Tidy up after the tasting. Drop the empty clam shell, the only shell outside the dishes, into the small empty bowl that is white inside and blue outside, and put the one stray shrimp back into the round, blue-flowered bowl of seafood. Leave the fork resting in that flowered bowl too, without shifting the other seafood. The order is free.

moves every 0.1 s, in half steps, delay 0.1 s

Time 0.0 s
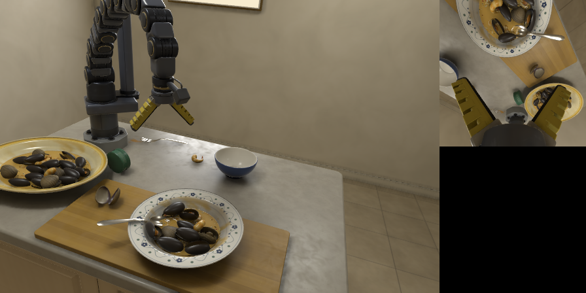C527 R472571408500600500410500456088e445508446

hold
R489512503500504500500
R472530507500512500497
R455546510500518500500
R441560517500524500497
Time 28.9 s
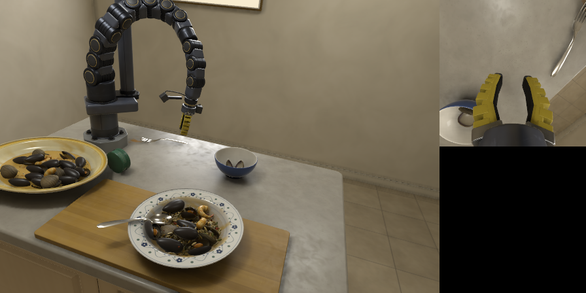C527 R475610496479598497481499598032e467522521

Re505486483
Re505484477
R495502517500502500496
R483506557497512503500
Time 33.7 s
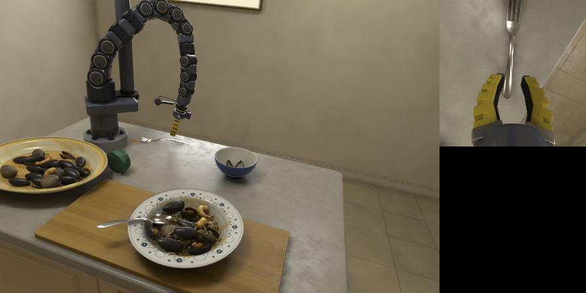C527 R462628530474597500498500600028e469532540

hold
hold
hold
hold
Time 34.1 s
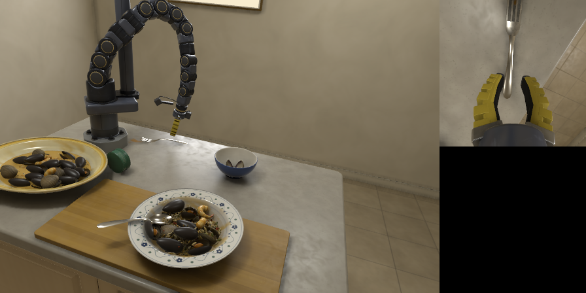C527 R462628530474597500498500600028e469532540

hold
hold
hold
hold
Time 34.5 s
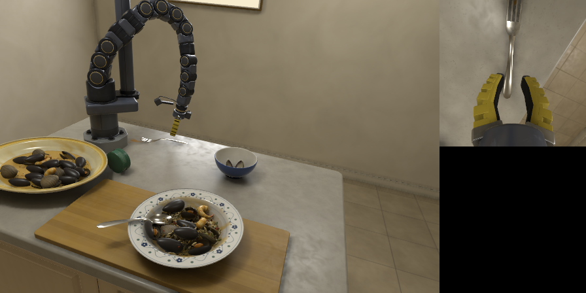C527 R462628530474597500498500600028e469532540

hold
hold
hold
hold
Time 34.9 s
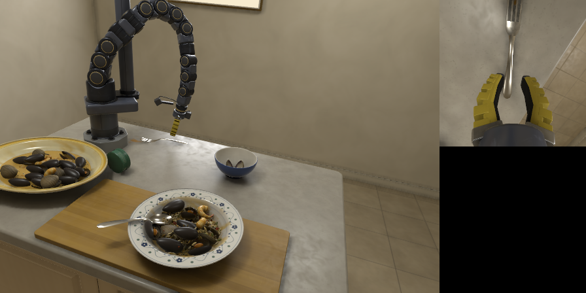C527 R462628530474597500498500600028e469532540

hold
hold
hold
hold
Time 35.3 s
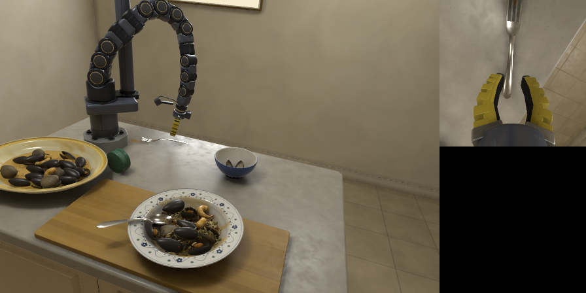C527 R462628530474597500498500600028e469532540

hold
hold
hold
hold
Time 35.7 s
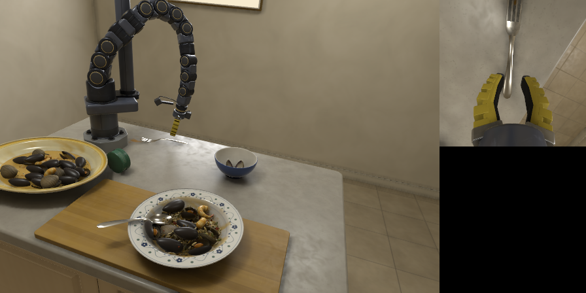C527 R462628530474597500498500600028e469532540

hold
hold
hold
hold
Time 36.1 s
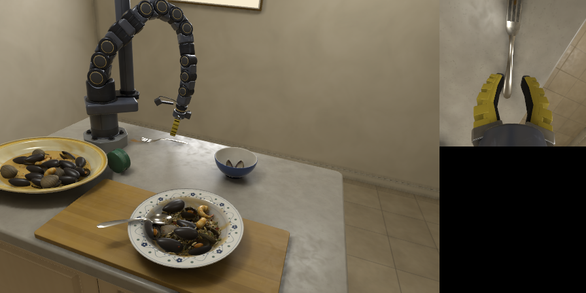C527 R462628530474597500498500600028e469532540

hold
hold
hold
hold
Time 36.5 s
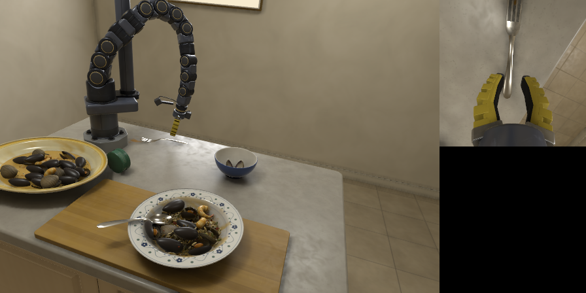C527 R462628530474597500498500600028e469532540

hold
hold
hold
hold
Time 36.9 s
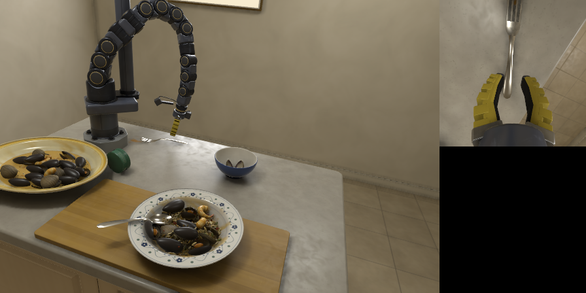C527 R462628530474597500498500600028e469532540

hold
hold
hold
hold
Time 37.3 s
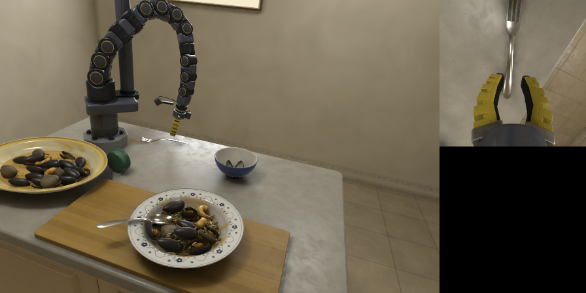C527 R462628530474597500498500600028e469532540

hold
hold
hold
hold
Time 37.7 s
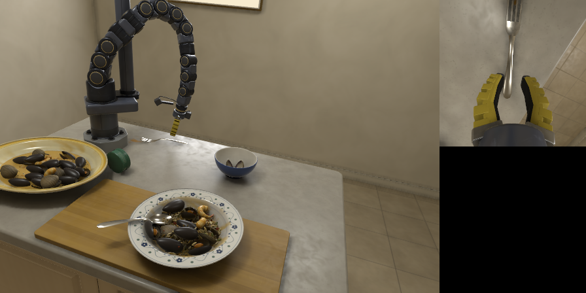C527 R462628530474597500498500600028e469532540

hold
hold
hold
hold
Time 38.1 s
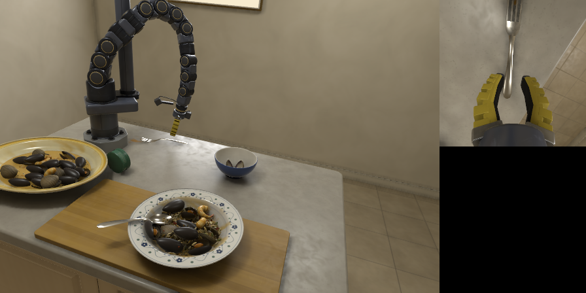C527 R462628530474597500498500600028e469532540

hold
hold
hold
hold
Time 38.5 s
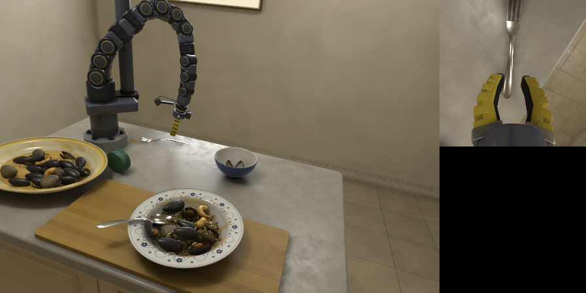C527 R462628530474597500498500600028e469532540

hold
hold
hold
hold
